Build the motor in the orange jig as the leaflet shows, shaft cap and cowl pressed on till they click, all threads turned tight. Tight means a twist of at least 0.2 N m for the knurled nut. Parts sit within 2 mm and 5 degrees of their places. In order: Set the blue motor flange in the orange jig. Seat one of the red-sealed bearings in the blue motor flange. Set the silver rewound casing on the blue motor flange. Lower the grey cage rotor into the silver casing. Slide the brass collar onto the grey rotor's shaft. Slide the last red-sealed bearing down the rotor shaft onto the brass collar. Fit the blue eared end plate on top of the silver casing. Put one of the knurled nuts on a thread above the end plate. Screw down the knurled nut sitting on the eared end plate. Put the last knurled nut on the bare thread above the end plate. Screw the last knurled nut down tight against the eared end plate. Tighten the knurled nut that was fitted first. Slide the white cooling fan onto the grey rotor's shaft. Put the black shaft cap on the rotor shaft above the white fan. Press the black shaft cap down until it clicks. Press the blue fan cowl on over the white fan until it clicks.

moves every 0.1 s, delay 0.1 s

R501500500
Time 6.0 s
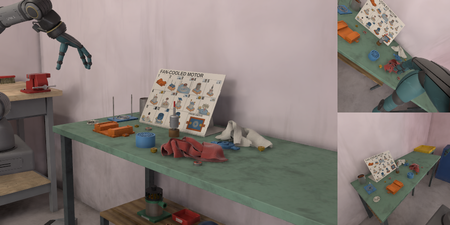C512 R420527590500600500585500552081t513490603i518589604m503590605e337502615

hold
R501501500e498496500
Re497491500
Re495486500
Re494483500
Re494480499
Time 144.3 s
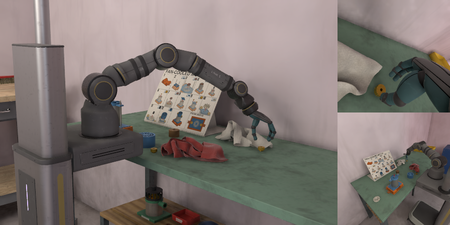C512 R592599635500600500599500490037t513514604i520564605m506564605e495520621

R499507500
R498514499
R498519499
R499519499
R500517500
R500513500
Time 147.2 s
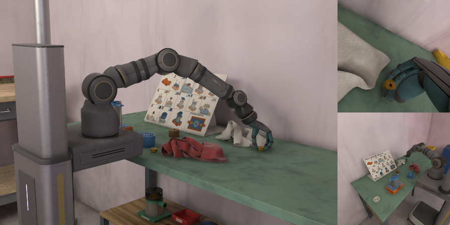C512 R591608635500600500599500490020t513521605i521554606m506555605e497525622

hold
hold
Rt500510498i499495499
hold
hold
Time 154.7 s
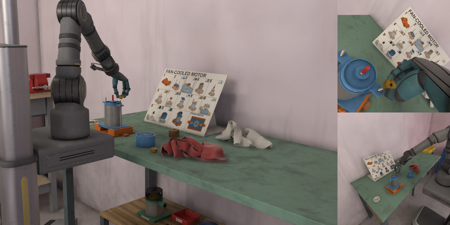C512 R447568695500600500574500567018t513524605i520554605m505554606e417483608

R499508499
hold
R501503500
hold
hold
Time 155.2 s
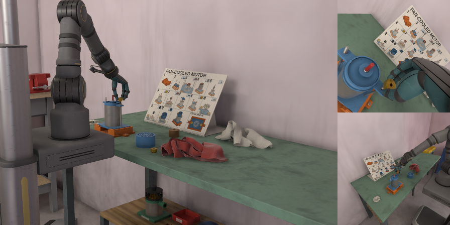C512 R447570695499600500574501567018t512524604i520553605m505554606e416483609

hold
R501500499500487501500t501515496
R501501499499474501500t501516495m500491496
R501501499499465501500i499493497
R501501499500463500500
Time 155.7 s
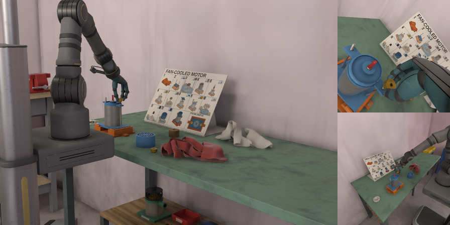C512 R447571695499600499561502579017t512524604i520554605m505554606e417483608

R501500499501463500500e517500494
R501500499501464499500
R501500500501464500500
R500501500501458500500
R500501500501450501500
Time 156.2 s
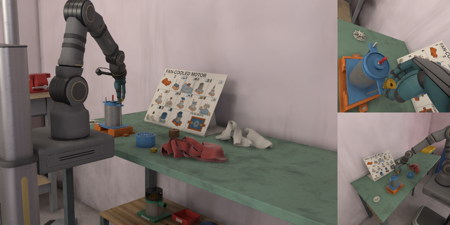C512 R447571694500600498513502599017t512524604i520554604m505554605e423483606

R500500501501441501500
R500500501501436501500t503515495
R501501500501433501500
R501502500500432501500
R501502499500432501500
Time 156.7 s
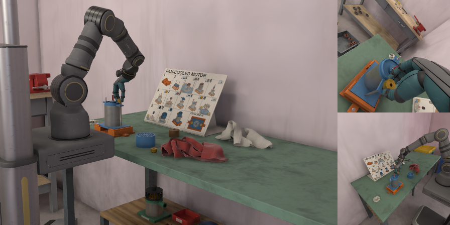C512 R447572695501600499431501573017t513523604i520553604m505553605e439489611

R501503499500432500500
R501503499500432500500
R501504499499432499500
R501503499499442499500
R501502499499463499500
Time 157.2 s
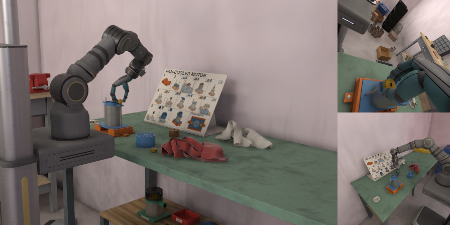C512 R447573695500600501402501481017t513523604i520553604m505553605e452506627

R501501499499486499500
R501500499500503499500t500516495i499493498
R501499499500519500500t499511497i499495499m500495498
R500499500500538500500
R500499500500553500500
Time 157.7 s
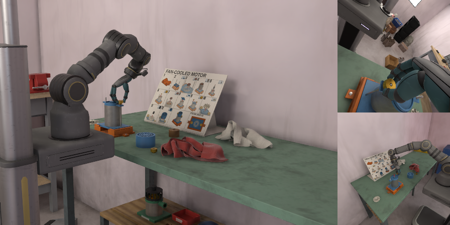C512 R447573695501600500404501472018t513523604i520554605m505554605e451510632

R500499500500561500500
R500499500500564500500
R500500500500564500500t500514497i499494499m500493498
R500500500500565500500t501516496
R501500500500564500500t502518495i499494498m499493497
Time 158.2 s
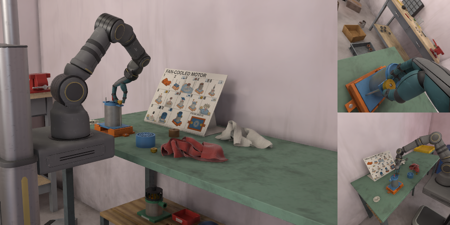C512 R447573695501600499419501558018t512523605i520553605m506553605e447495617

R501500500500563500500
R501500499500560500500
R501500499500557499500
R501500499501548499500
R501500500501540499500
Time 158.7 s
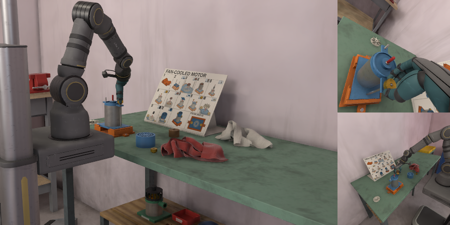C512 R447573695500600498496502600017t512524604i520554605m505555605e430485607

R501500500501535500500t503515495i498492498m500490497
R501500500500534500500
R501500500500535500500e478500506
R501500500500536499500
R501499500500537499500
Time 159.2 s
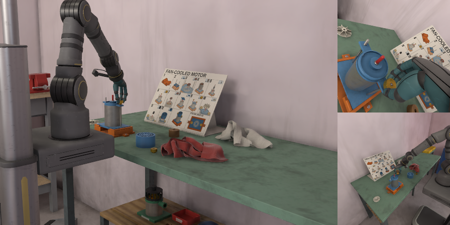C512 R447573695498600499548502588017t512525604i520554605m505555606e420483607

R502499500500544498500e481505517
R502499500499553498500
R502499500499560498500
R501499500500563498500
R501499500500565498500
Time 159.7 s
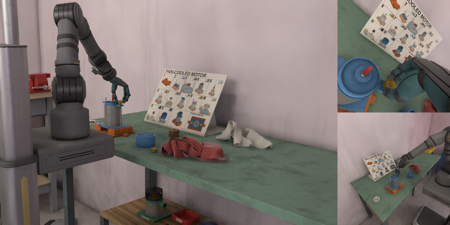C512 R447573695498600500594502534017t513524604i520554605m505554606e412486615

R501499499500565499500
R500499499500565500500
R500499499500564500500
R500499499500564500500
R500500499499563500500
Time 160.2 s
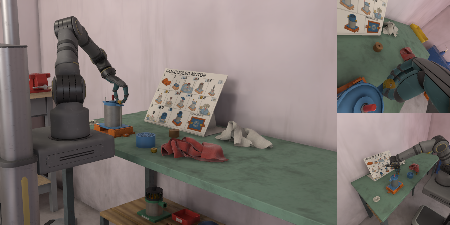C512 R447573695500600501581501442017t513524604i519554605m505554606e407497634

R500499499499548500500
R500499499499528500500t501515496m500492497
R500499499t500511497i499494498m500494498
hold
Rt500513497m500494497
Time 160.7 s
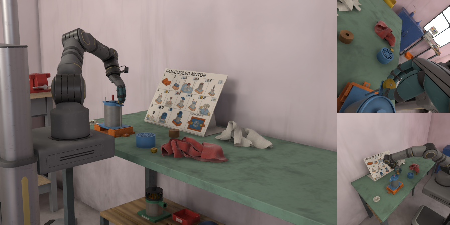C512 R447573695500600500540500409018t513523604i520554605m505554606e411508644

Rt500514496i499493498m500493497
R500499499501498501500t500510498i499495499m500495498
R500498499501496501500t500502500i500499500m500499500
R501498499500487500500t500499500i500501500m500501500
R501498499500468500500t500498500i500501500m500501500
R501498500500449500500i500502500m500502500
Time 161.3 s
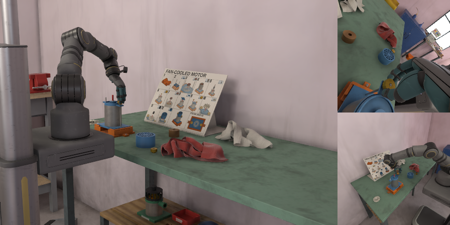C512 R447573695500600501548501412021t513522605i520555605m505555606e411508644

R501498499500437500500t500498500i500502500m500502500
R501499499500432500500t500496500i500503500m500503500
R501499499500431500500t500497500m500503500
R500500500500431500500t500499500m500503500
R500500500500431500500
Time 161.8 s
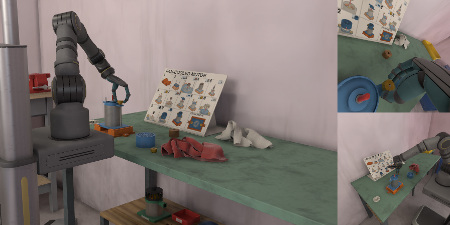C512 R447573695499600500599501486028t513518605i520559606m505559606e407493628

R499500500500432500500
R500500499500435500500m500500499
R500500499500439501500
R500500499500447501500i500501500
R501499500501456501500
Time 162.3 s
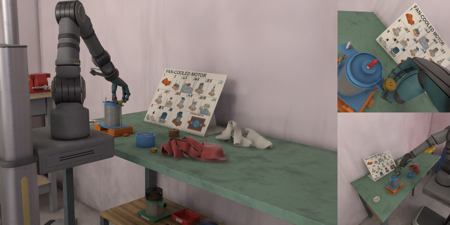C512 R447573694499600498567502574028t513519605i520559606m505560605e415484611

R502499501501462500500e520499491
R503499501501465500500
R503499500501464500500
R502498501501462500500
R501498501501461500500e528505501
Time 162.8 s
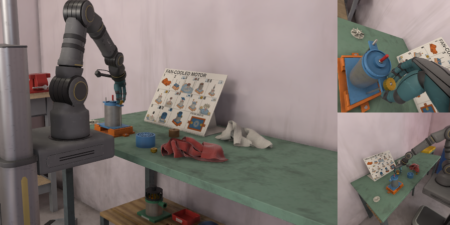C512 R447573694500600498518502598029t513519605i520560606m505560605e423483607

R501498501501456501500
R501498501501446501500
R501498500501438501500
R502499500501433501500
R502500499500432501500
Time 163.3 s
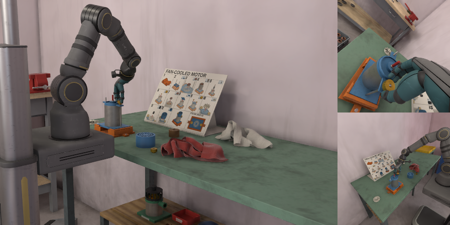C512 R447573695501600499445501584029t513519605i520560606m505560605e437488609

R502501499500431500500
R502501499500431500500
R502500499500432500500
R502500499499443500500
R502500498499464500500
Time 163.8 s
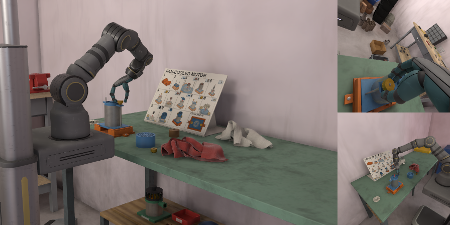C512 R447573695501600501400501497029t513519605i520560606m505560605e452503624

hold
hold
R500499499
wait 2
R500499500500500500500
R500499500500501500500t500506500i500494500m500495500
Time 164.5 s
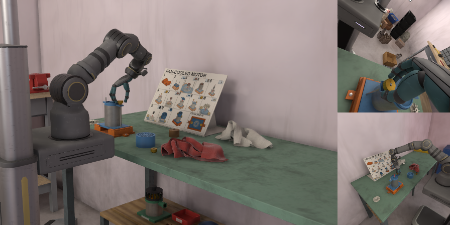C512 R447573695501600500403501475029t513519605i520560606m505560605e452509630

R501500500500503500500
R501500499500505500500t500506500i500494500m500495500
R501500499500508500500t500501499i500499499
R501499499500518500500t500506498i499495499m500497499
R501499500500536500500t501513496i499493498m500495498
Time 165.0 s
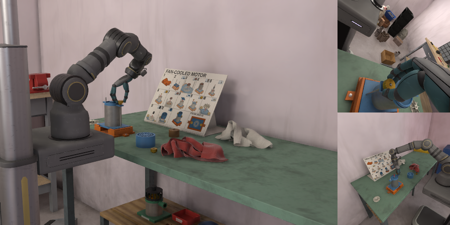C512 R447573695501600500402501482021t513523605i520556606m505556606e452508629

R501499499500552500500t502518495i499490498m500492497
R500499499500561500500i499491497
R500499500501564500500m499492497
R500499500501565500500
R501499500501565500500t503517495
